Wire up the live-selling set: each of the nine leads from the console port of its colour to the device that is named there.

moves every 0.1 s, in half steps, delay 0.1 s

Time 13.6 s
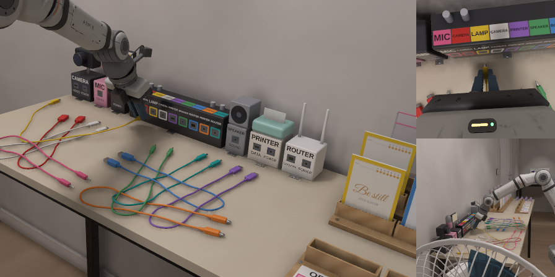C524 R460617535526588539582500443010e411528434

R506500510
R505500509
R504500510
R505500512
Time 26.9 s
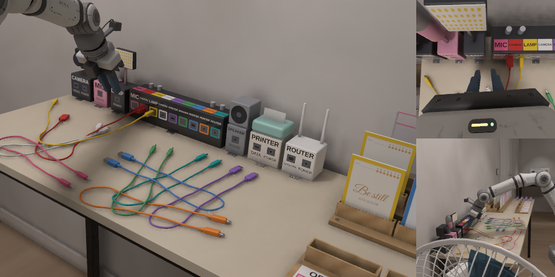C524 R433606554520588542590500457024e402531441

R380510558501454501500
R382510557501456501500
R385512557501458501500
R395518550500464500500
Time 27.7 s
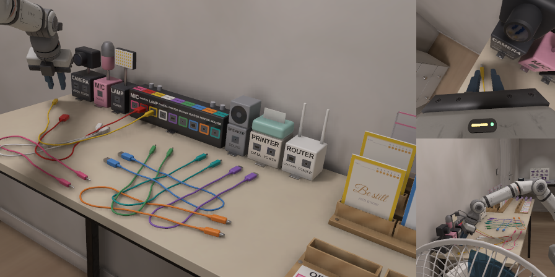C524 R392616573499588547600500502024e392541456

hold
hold
hold
hold
hold
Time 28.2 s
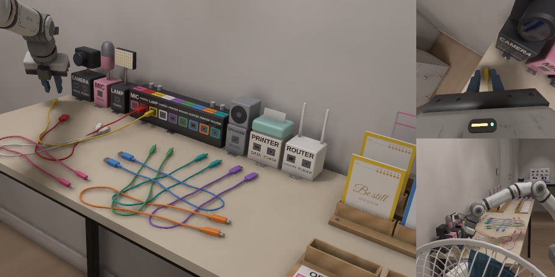C524 R391617574499588547600500503024e392541456

R501520499500500500497
R501540499
R500544500
R500532500
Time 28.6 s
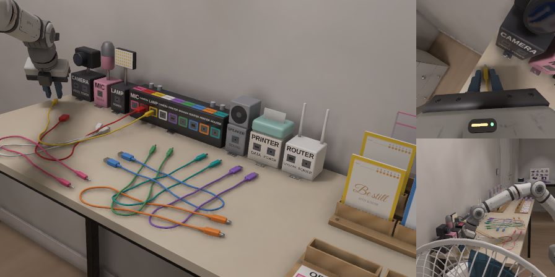C524 R392622574499588547600500503021e392542457

R500516500
hold
hold
R500500500497500500479
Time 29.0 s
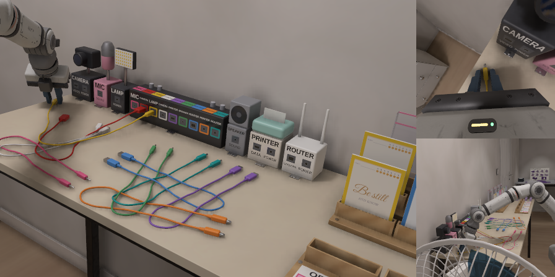C524 R392625574499588547600500503021e392543458

hold
R500500500500500500500
hold
hold
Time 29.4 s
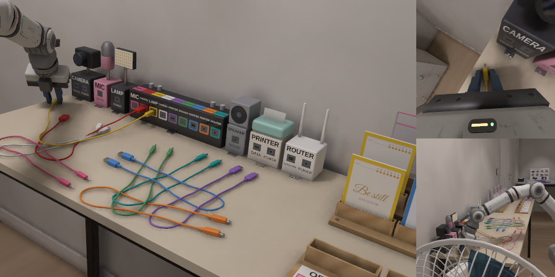C524 R392625574499589546600500503021e392543459

hold
hold
hold
hold
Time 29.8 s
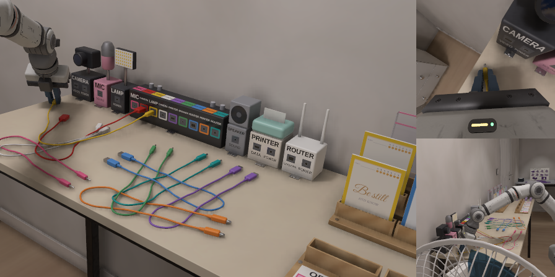C524 R392625574499589546600500503010e392543459

hold
R500494500
R500482500
R500464500
R500446497
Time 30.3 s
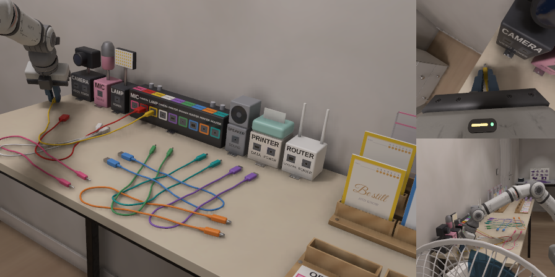C524 R392622574499589546600500503010e392543458

R500450497
R500472500
hold
R500502500
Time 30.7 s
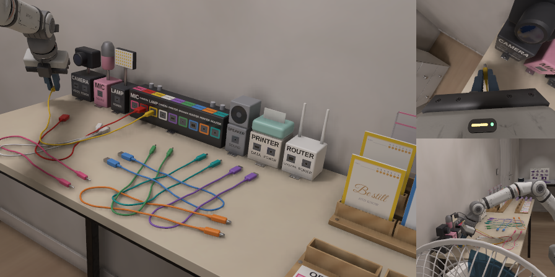C524 R392615574499589546600500503010e392541456

hold
R507480493500504500500
R521446484500514500500
R542418468500526500500
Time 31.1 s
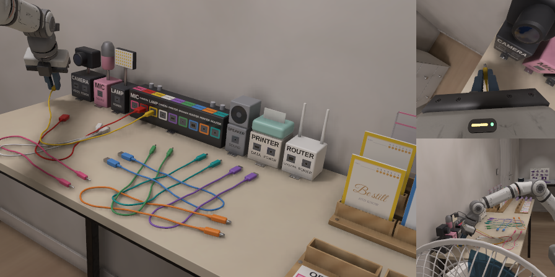C524 R393611572501589546600500499010e392539454

R559412453500538500500
R577428439500546500500
R591452430500550500500
R600484429500548500500
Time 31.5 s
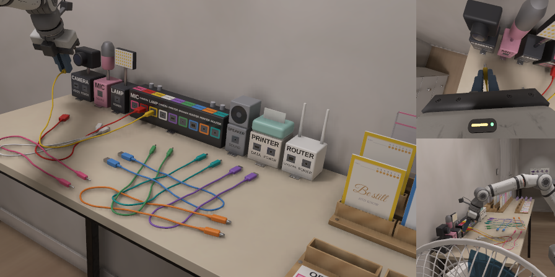C524 R409596560515588544595500468010e395531443

R602512431500544500500
R589542450499534499500
R568570480499522499500
R545584508
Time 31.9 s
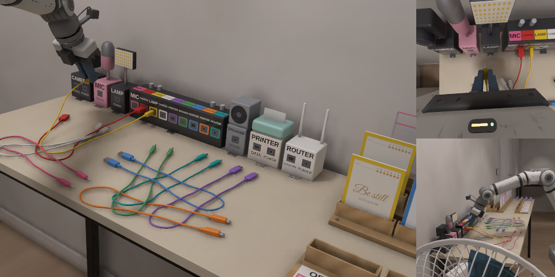C524 R427603550525588539584500445010e399529438

R528578523
R522556528501500499500
R519534531
R516516524
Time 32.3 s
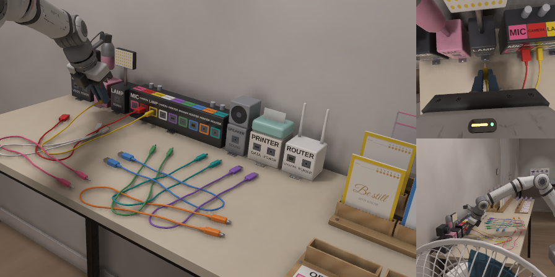C524 R433616556526588539583500444010e402534447

hold
R501500501
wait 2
R501500501
R502500506
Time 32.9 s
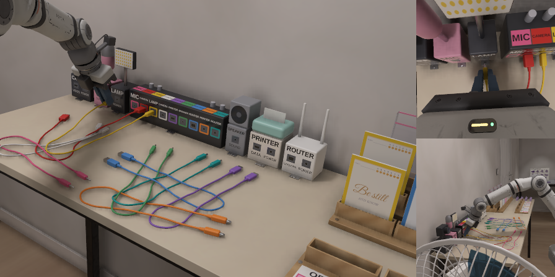C524 R434617557526588539583500444010e403535448

R505500509
R506500510
R508498509
R507498507
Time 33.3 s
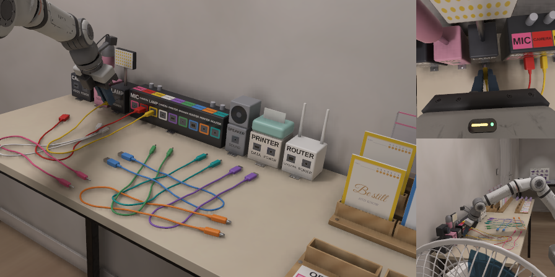C524 R435617559526588539583500444010e403537450

R505498509
R506500510
R508500512
R508500512
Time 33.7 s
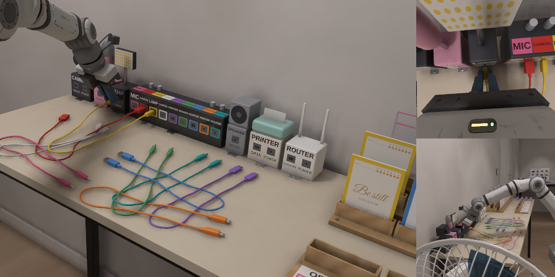C524 R436617561526588539583500444010e404538451

R509500513
R510500518
R513500521
R512500519
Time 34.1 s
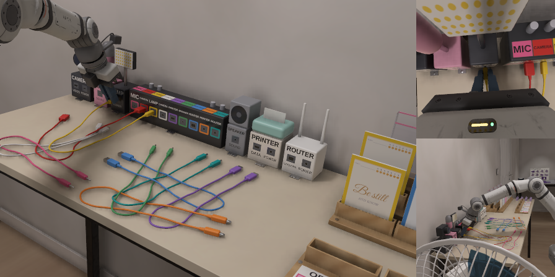C524 R437617562526589538583500444010e405539453

hold
hold
R509500513
R505500509
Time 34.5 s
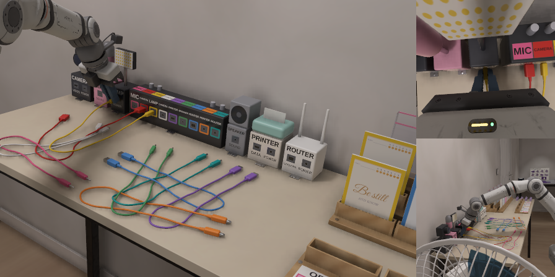C524 R437617562526589537583499444010e405540453

R502500506
R500500500
R497500497
hold
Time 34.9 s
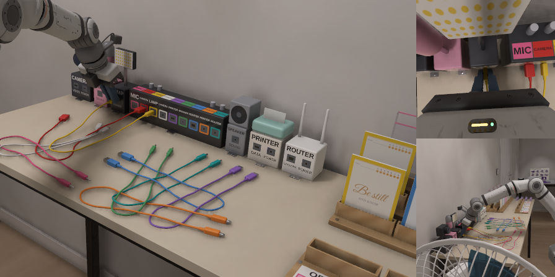C524 R437617562526588539583500444010e404539452

hold
hold
R497500497499500501510
R497500497499500501508
hold
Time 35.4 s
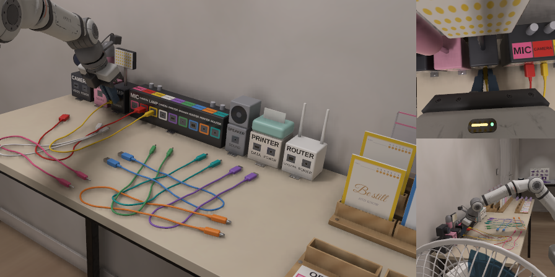C524 R437617562526588539583500444014e404538452

hold
R495486494
R487464485
R468450470500498500516
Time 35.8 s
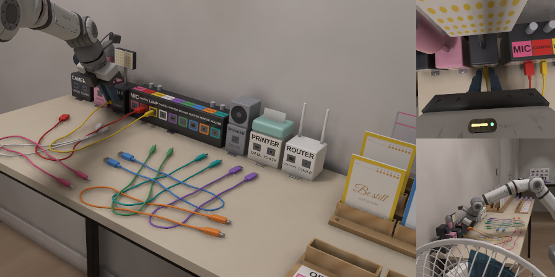C524 R436614560526588539583500444018e403537450

R443452457500494500500
R423470453500480500500
R415496455500460500500
R417520461500448500500
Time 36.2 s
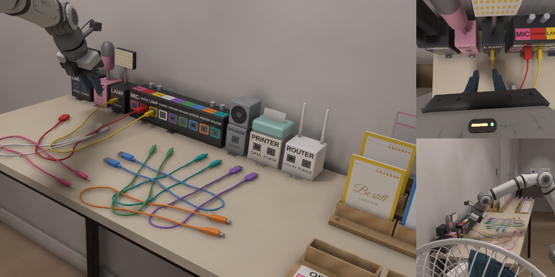C524 R421608551520588542591500458034e398528438

R427530466500448500500
R441536472500458500500
R454538479499474501500
R470530487499488501500
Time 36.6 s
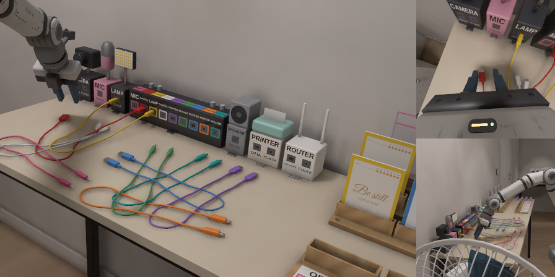C524 R408615545507588547599500486034e396526433

R486516494
hold
hold
hold
R500520500499502501496
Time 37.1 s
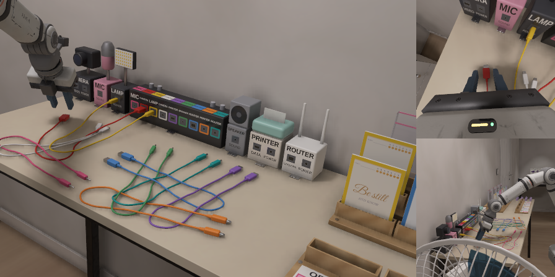C524 R406617544506588546599500488034e396526433

R501540499496504501500
R501544499
R500530500
R500516500
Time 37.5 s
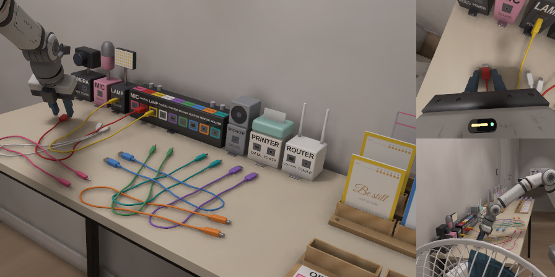C524 R406623544506589545599500486030e396527436

hold
hold
R501498499500500500470
R500500500
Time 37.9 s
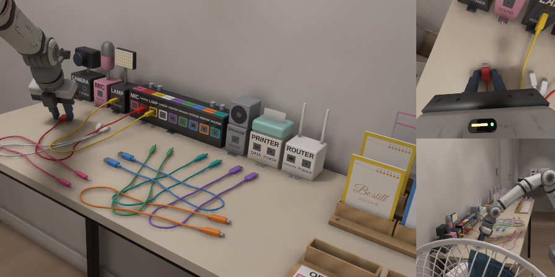C524 R406625544506589545599500486030e396528437

hold
hold
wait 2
R500498500
R500488500
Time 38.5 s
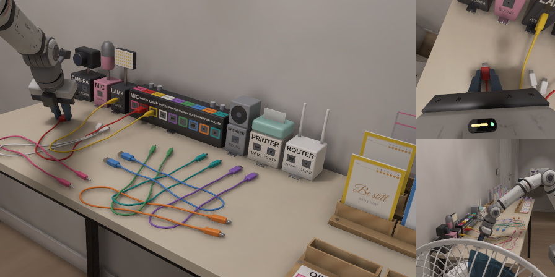C524 R406625544506589545599500486019e396528437

R500474500
R500454497
R500446500
R500460500
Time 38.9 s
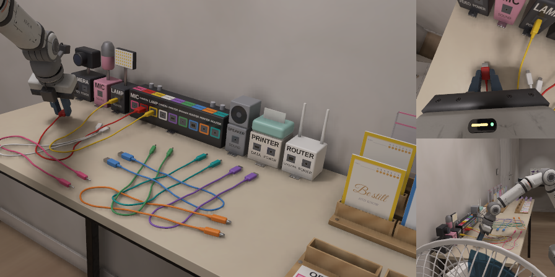C524 R406619544506589545599500486019e396526434

hold
hold
hold
R492462512500510500500
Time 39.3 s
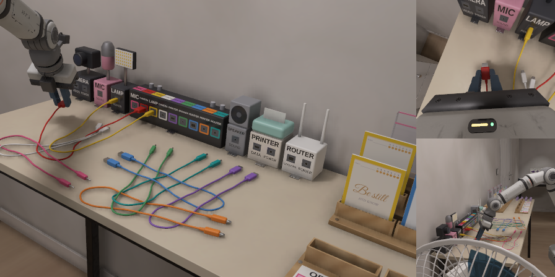C524 R406615544506589545599500486019e396526433

R483426532500522500500
R468412555501534499500
R459426577501542499500
R449458596503544500500
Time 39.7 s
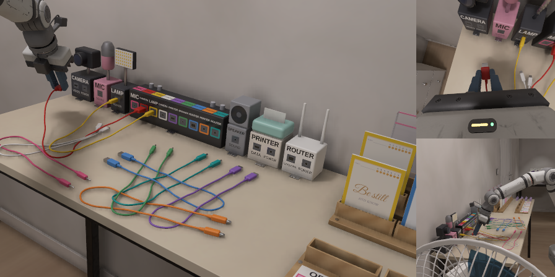C524 R403603550513589543596500472019e393527435

R450500603503542500500
R468546590501530499500
R490576570501516499500
R511578549
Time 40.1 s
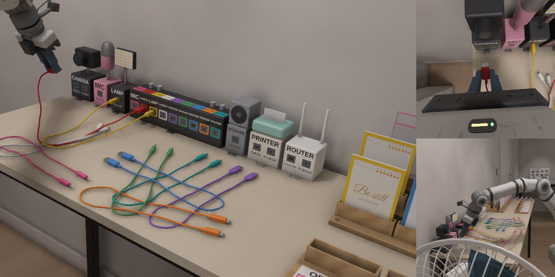C524 R393604572526589538584499445019e386544459

R519568537
R522546531
R520526528
R513510518
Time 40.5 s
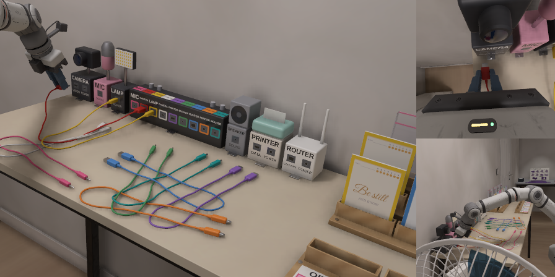C524 R397616580526589538583500444019e388552466

hold
hold
hold
R500500500
R503500503
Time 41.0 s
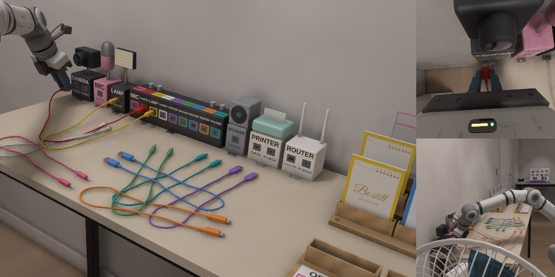C524 R398617582526589538583500444019e388553467

R504500507
R506500510
R506500510
R506498510
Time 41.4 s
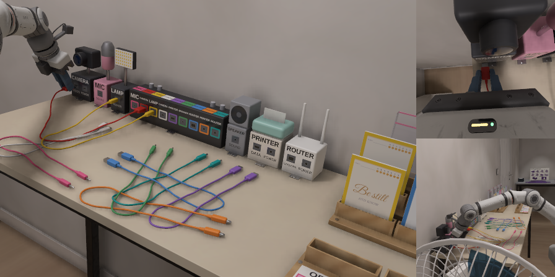C524 R399617584526589538583500444019e388555469

R505500509
R507500507
R508502509
R508502512
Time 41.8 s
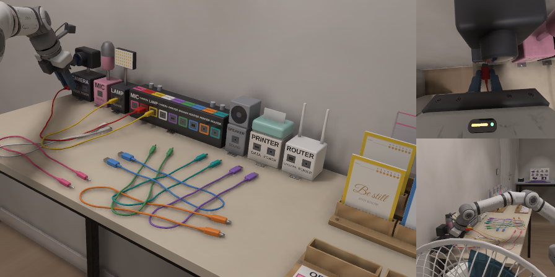C524 R400617585526589538583500444019e389557470

R510502515
R512502516
R513502518
R512502516
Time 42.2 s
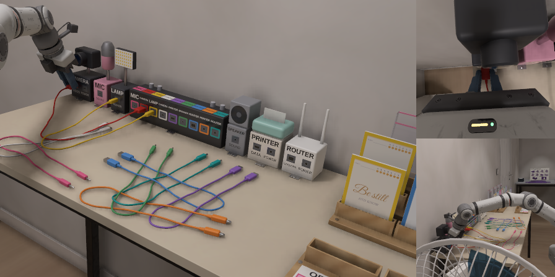C524 R401617586525589537583500444019e389559472

R513502518
hold
R510504515
R508504512
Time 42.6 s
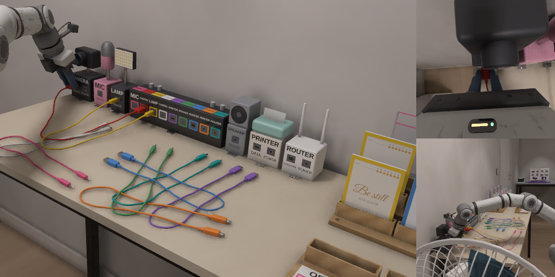C524 R401617586525590537583499444019e389560472

R507502507
R503502503
R500502500504500499500
R499502499
